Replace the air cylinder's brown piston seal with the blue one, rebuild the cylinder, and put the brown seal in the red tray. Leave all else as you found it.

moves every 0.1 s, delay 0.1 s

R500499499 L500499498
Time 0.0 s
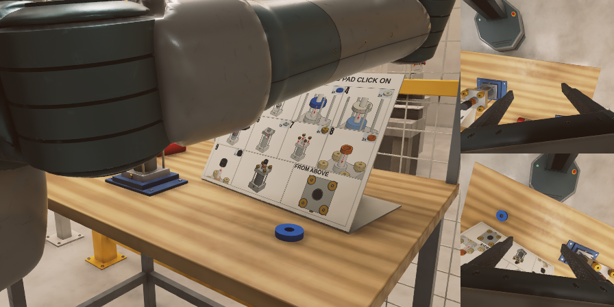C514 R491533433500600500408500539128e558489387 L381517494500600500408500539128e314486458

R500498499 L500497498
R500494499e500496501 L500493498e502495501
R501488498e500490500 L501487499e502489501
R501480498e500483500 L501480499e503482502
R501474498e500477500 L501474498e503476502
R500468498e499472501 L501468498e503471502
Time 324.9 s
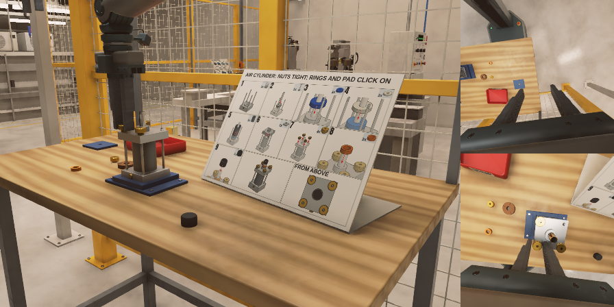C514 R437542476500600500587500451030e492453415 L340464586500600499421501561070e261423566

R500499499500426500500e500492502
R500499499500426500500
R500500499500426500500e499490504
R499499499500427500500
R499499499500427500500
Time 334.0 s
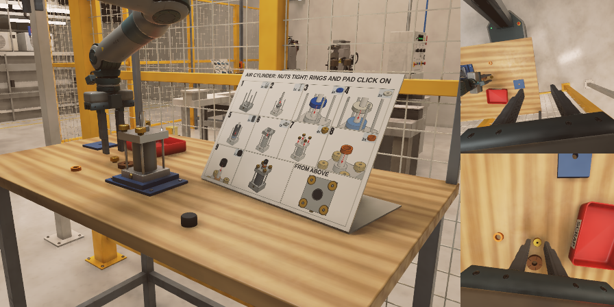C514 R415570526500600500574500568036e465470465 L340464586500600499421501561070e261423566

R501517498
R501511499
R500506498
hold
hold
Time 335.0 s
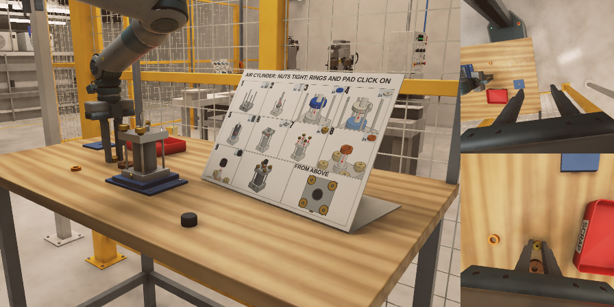C514 R415574526500600500574500568023e464473465 L340464586500600499421501561070e261423566

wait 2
R503487496500489500500
R507475492500477500500
R515460484500463500500
R522450475500454501500
R529445468500449501500
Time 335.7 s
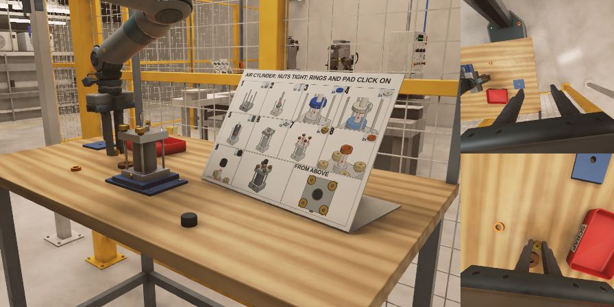C514 R419563521500600500543499590023e469466462 L340465586500600499421501561070e261423566

R533444463500446501500e531454462
R535446460499445500500
R537447458499445500500
R538449457499445500500
R539451456499444500500
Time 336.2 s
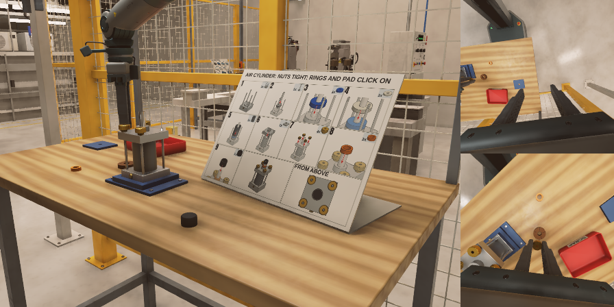C514 R433542506500600501471499596023e482449444 L340465586500600499421501561070e261424566

R541455454499444500500
R543458452499444499500e520474439
R545465450499445500500e518479435
R546474449499445500500
R544495451499445500500
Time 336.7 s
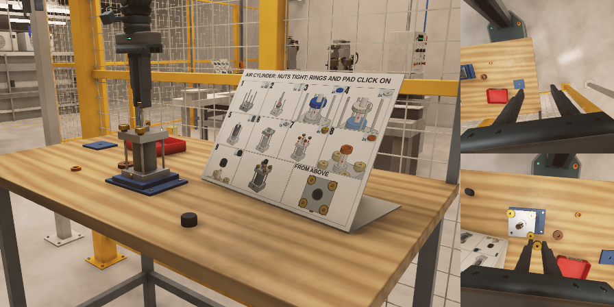C514 R448529490500600501418499557023e490439419 L340464586500600499421501561070e261424566

R539515456499444500500
R528530468500444499500e506519468
R517535481500447499500e504518484
R507526491500461499500
R502515497500477500500
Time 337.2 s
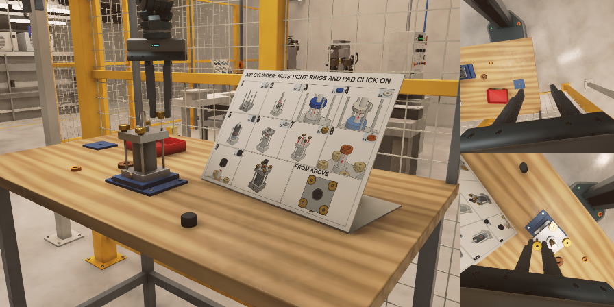C514 R459538479500600500401500489023e493445405 L340464586500600499421500561070e261423566

hold
hold
hold
hold
hold
R499501499
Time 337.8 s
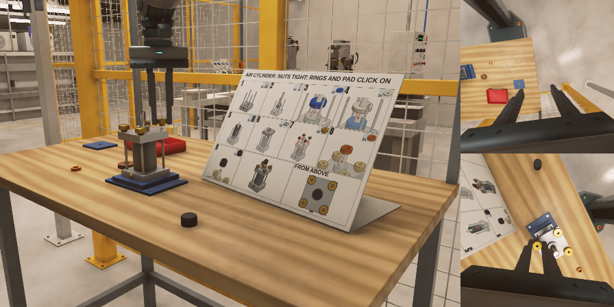C514 R460539479500600500402500481023e493445405 L340464586500600499421500561070e261423566

R498505499
R498509499
R499508499
hold
hold
hold
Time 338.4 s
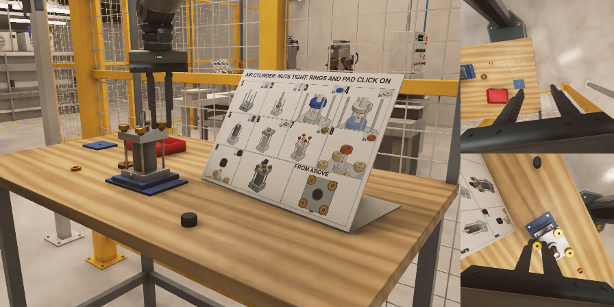C514 R459542479500600500402500481023e493447405 L340464586500600499421501561070e261423566

R500501498500522500500
R500501498500544500500
R500501498500563500500e500504500
R500501498500571500500
R500501498500574500500
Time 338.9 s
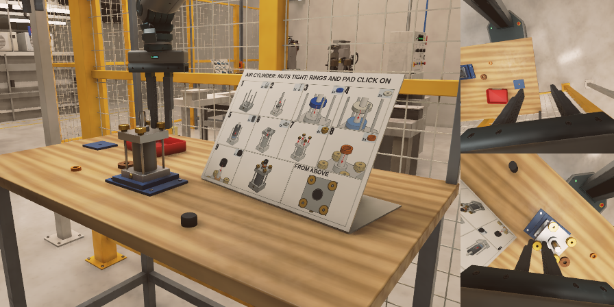C514 R459542479500600500406500533023e493448405 L340465586500600499421501561070e261423566

R500501498500575500500e500503501
R500501498500575500500
R500501498500575500500
R500501498500575500500
R500501498500575500500e500505501
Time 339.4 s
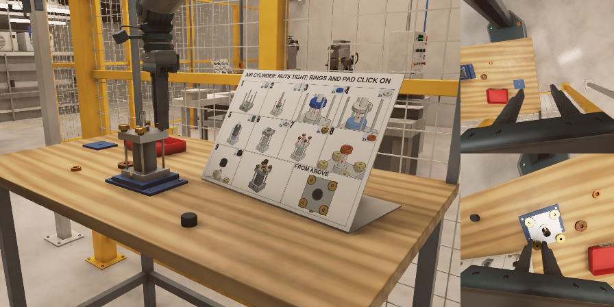C514 R459542479500600501476499597023e494449404 L340464586500600499421501561070e261423566

R500501498500575500500
R500501498500575500500
R500501498500575500500e500504501
R500501498500575500500
R500501498500575500500
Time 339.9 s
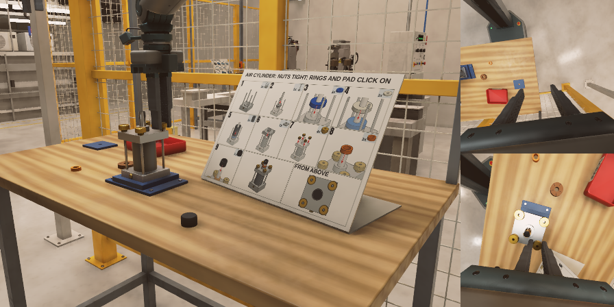C514 R459542479500600500569500573023e494451404 L340464586500600499421501561070e261423566

R500501498500575500500e500503501
R500501498500575500500
R500501498500576500500
R500501498500576500500
R500501498500576500500e501506501
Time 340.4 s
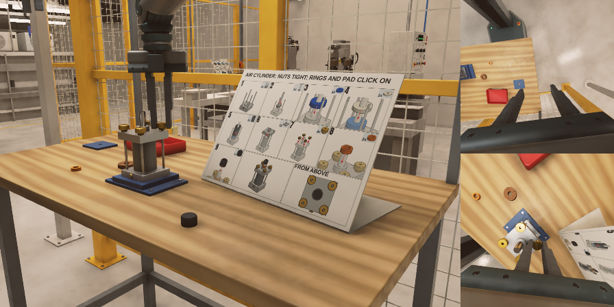C514 R459542479500600500598500481023e494452404 L340464586500600499421501561070e261423566

R500501498500575500500
R500501498500575500500
R500501498500575500500e500504501
R500501498500575500500
R500501498500575500500
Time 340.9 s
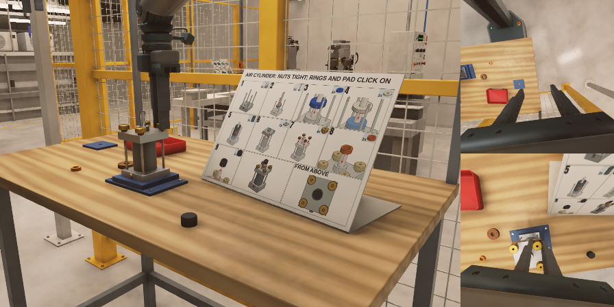C514 R459542479500600500538500407023e494454403 L340464586500600499421501561070e261424566

R500501498500575500500e500506500
R500501498500575500500
R500501498500568500515
R500501498500531500507e500501501
R500500499500487500500
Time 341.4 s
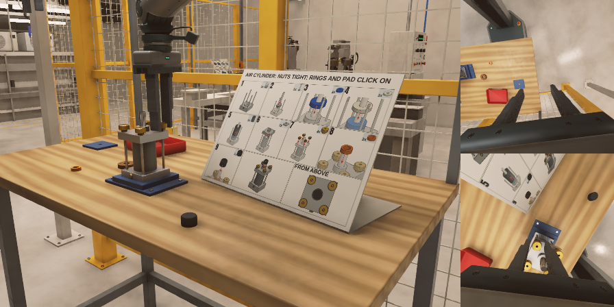C514 R459542479500600500450500413030e494456403 L340464586500600499421501561070e261424566

R500499499500451500500
R499499500500434500500
R499499499500428500500e500496503
R499499499500426500500
R500499499500426500500
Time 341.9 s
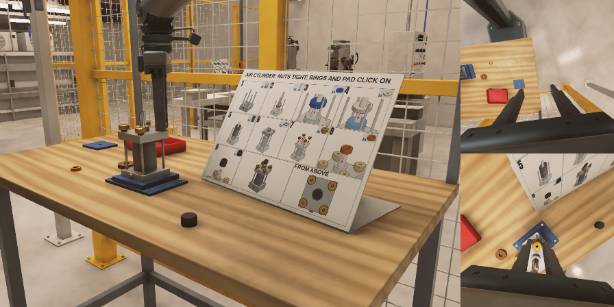C514 R459542479500600500525500403030e494454404 L340464586500600499421501561070e261423566

R500499499500426500500e500495503
R500498499500426500500
R500498499500426500500
R499499499500425501500e500495502 Le504500501
R499499499500425501500
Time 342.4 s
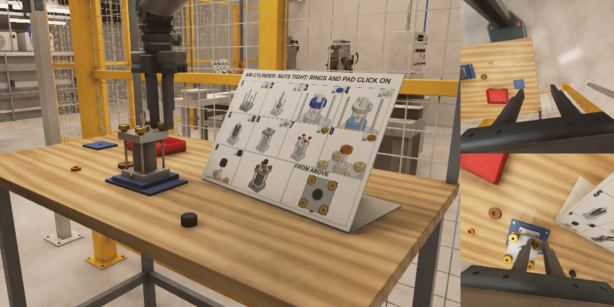C514 R459542479500600500595499469030e494453404 L340464586500600499421500561070e261423566

R499499499500425501500
R500499499500426500500e500494502
R500499499500426500500
R500499499500426500500
R499499499500425500500e500496502
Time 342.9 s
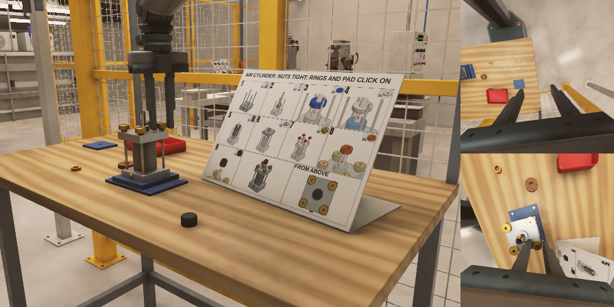C514 R459542479500600500577500563030e494451404 L340464586500600499421501561070e261423566

R499499499500425500500
R500499499500425500500
R500499499500426500500e499496504
R500499499500426501500
R500499499500426500500
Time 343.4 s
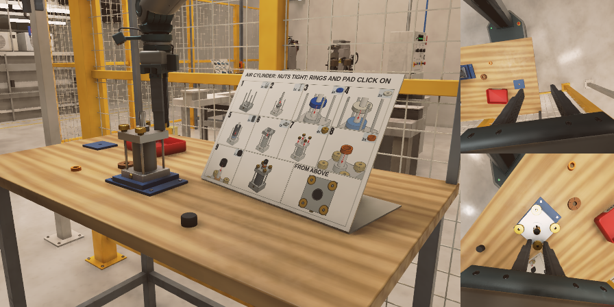C514 R459542479500600500488500599030e494449405 L340465586500600499421501561070e261424566

R499499499500426500500e499496505
R499499499500426500500
R499499499500425500500
R500500499500425500500e499495505
R500500499500425500500
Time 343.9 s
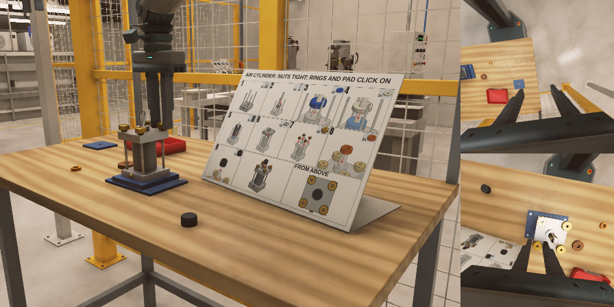C514 R459542479500600500410500544030e494448405 L340464586500600499421500561070e261423566

R500499499500429500500
R500499499500448500500
R499499498500470500500
hold
hold
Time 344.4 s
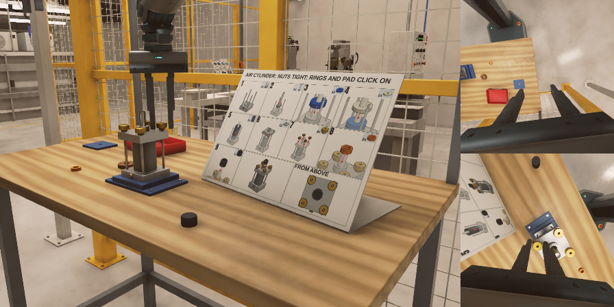C514 R459542479500600500402500480030e493447405 L340464586500600499421501561070e261423566

R500499499
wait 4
R499499499
hold
hold
R499500500500522500470
R499500499500544500500e500502502
R499500499500563500500
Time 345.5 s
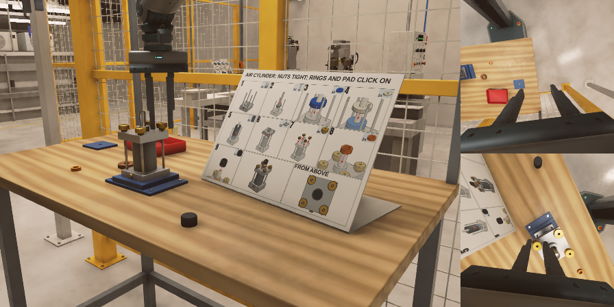C514 R459542479500600500401500488024e493447405 L340464586500600499421501561070e261423566

R499500499500571500500
R500500499500574500500e500502501
R500500499500574500500
R500500499500574500500
R500500499500574500500
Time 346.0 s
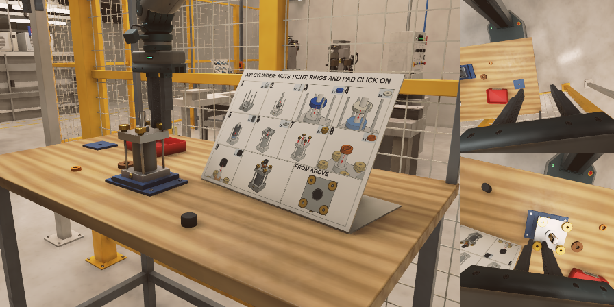C514 R459542479500600500440500580023e494448405 L340464586500600499421501561070e261423566

R500500499500575500500e500505501
R500500499500575500500
R500500499500575500500
R500500499500574500500e500505501
R500500499500574500500
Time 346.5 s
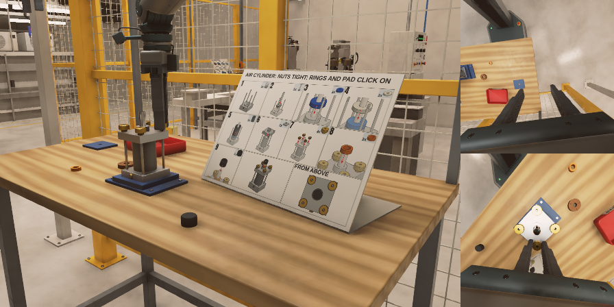C514 R459542479500600500526500597023e494450404 L340464586500600499421501561070e261423566

R500500499500574500500e500501502
R500500499500575500500
R500500499500575500500
R500500498500575500500
R500500498500575500500e500505501
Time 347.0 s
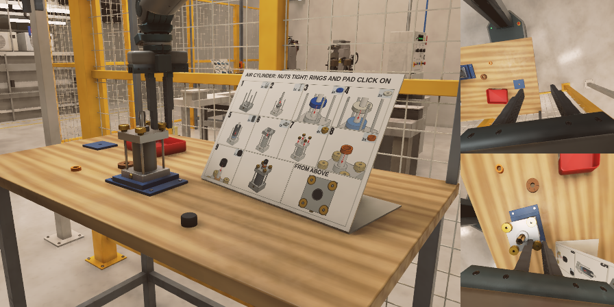C514 R459542479500600500598500521023e494452404 L340464586500600499421501561070e261423566

R500500498500574500500
R499500498500574500500
R499500498500574500500e500504502
R499500498500575500500
R499500498500575500500
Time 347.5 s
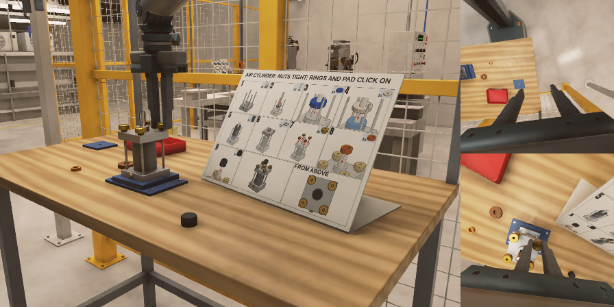C514 R459542479500600500577500437023e494453404 L340465586500600499421501561070e261423566

R499500499500575500500e500503502
R499500499500574500500
R499500499500574500500
R499500499500574500500
R499500499500567500514e500504501
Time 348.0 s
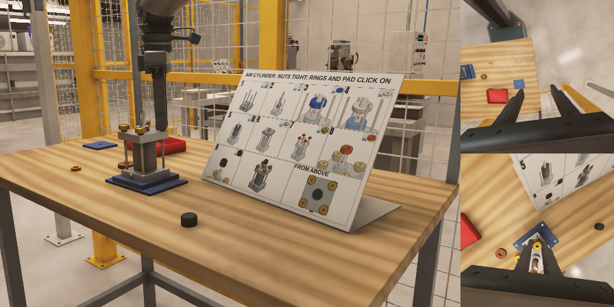C514 R459542479500600500488500401023e494455403 L340464586500600499421501561070e261423566

R499500499500530500507
R499500499500487500500
R499499499500451500500
R499499499500434500500e500496503
R500499499500428500500
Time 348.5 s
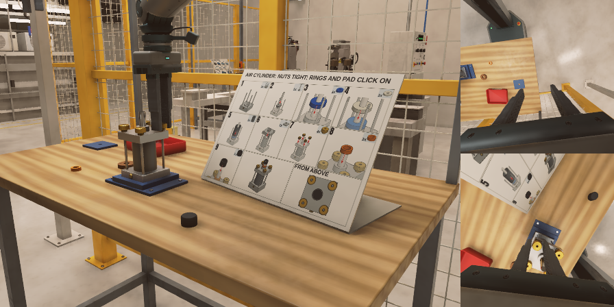C514 R459542479500600500477500403030e494455403 L340464586500600499421501561070e261423566

R500499499500426500500
R500499499500426500500e500495504
R500499499500426500500
R500499499500426500500
R499499499500426501500e501496502
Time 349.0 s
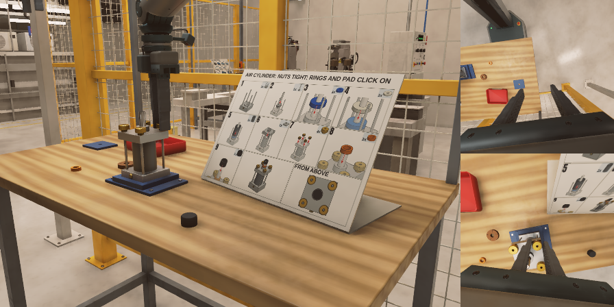C514 R459542479500600500569499427030e494453404 L340464586500600499421500561070e261423566

R499499499500425501500
R499499499500425501500
R500499499500425500500e500495503 Le502500500
R500499499500426500500
R500499499500426500500
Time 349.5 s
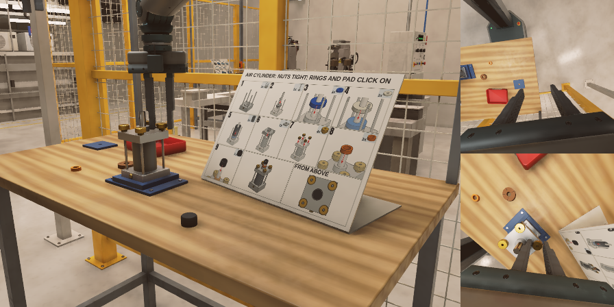C514 R459542479500600500596500528030e494452404 L340465586500600499421501561070e261423566

R500499499500426500500e500494502
R499499499500425501500
R499499499500425501500
R499500499500425501500
R500500499500426500500e500495502
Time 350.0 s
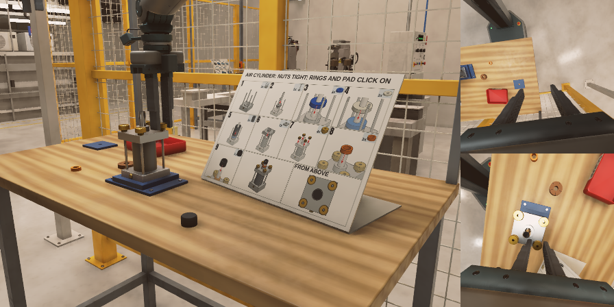C514 R459542479500600500537500593030e494450405 L340464586500600499421500561070e261423566

R500500499500426500500
R500499499500426500500
R499498499500426500500
R499499499500426500500e500496502
R499499499500425500500
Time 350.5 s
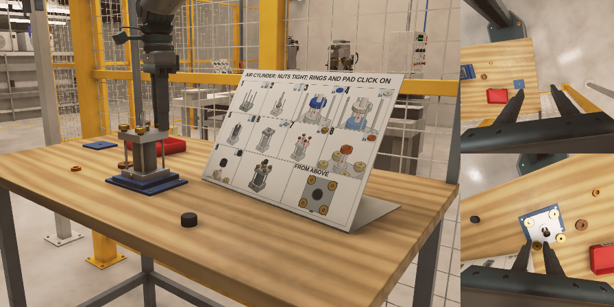C514 R459542479500600500442500582030e494449405 L340464586500600499421501561070e261423566

R500499499500425500500
R500499499500425500500e499495505
R500499499500429500500
R500499499500448500500
R500499499500470500500
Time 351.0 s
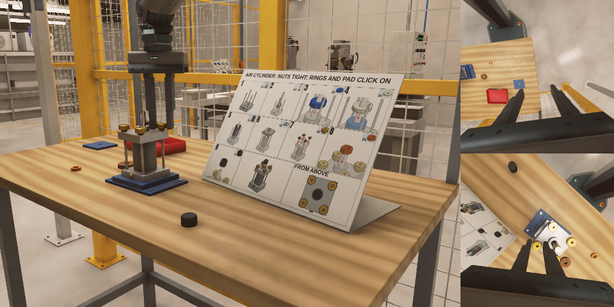C514 R459542479500600500400500497030e493447406 L340464586500600499421501561070e261423566

hold
hold
hold
hold
R499500498500522500470
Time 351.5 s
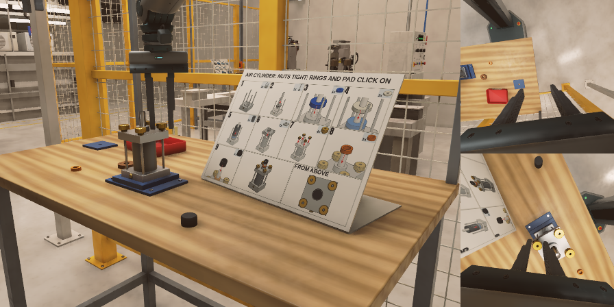C514 R459542479500600500402500479030e493447406 L340464586500600499421501561070e261423566

R499500498500544500500
R500500499500564500500e500502501
R500500499500571500500
R499500499500574500500
R499500499500574500500
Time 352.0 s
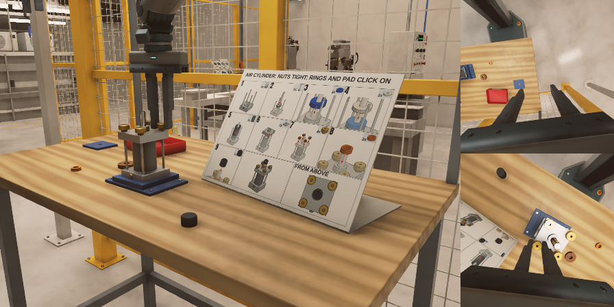C514 R459542479500600500414500550024e493448405 L340464586500600499421501561070e261423566

R499500499500574500500e500505501
R499500499500574500500
R499500499500574500500
R499500499500575500500e500504501
R499500499500575500500
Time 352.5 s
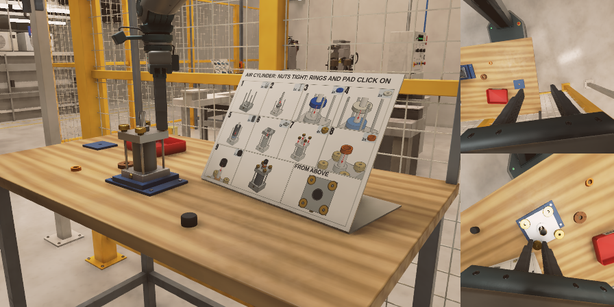C514 R459542479500600500506500600024e494450404 L340464586500600499421501561070e261423566

R499500499500575500500
R499500499500574500500e500505501
R499500499500574500500
R499500499500574500500e500502502
R499500499500575500500
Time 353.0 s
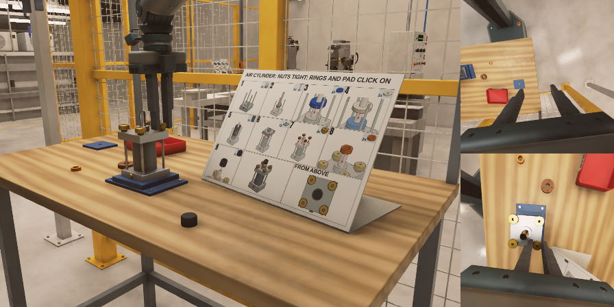C514 R459542479500600500582500558024e494451404 L340464586500600499421500561070e261423566

R499500499500575500500
R499500499500575500500e500506501
R499500499500575500500
R499500499500574500500e500505502
R500500499500574500500
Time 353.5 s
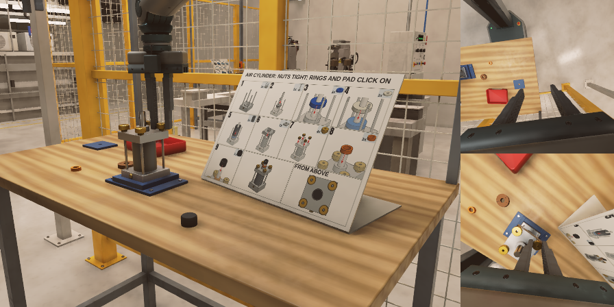C514 R459542479500600500592500462024e494453404 L340464586500600499421500561070e261423566

R500500499500574500500e500503502
R500500499500575500500
R500500499500575500500
R500500499500575500500e500504501
R500500499500575500500
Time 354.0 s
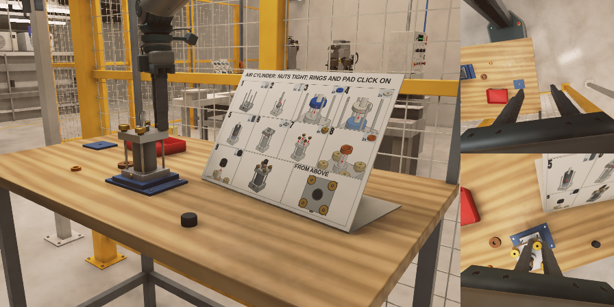C514 R459542479500600500518500402024e494455404 L340464586500600499421501561070e261423566

R500500499500575500500
R500500499500567500514
R500500499500530500506e500502501
R500500499500487500500
R499499499500452500500
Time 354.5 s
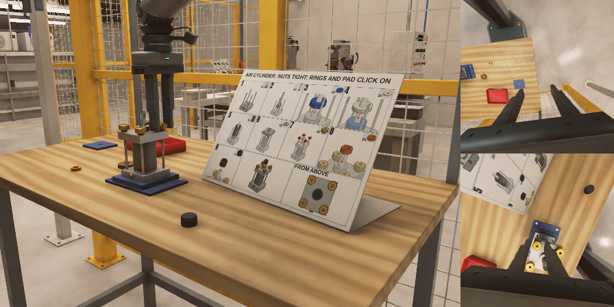C514 R459542479500600500460500408030e494456403 L340464586500600499421500561070e261423566

R499499499500435500500e500494504
R499499499500429500500
R499499499500427500500
R499499499500427500500
R500499499500426500500e501495502
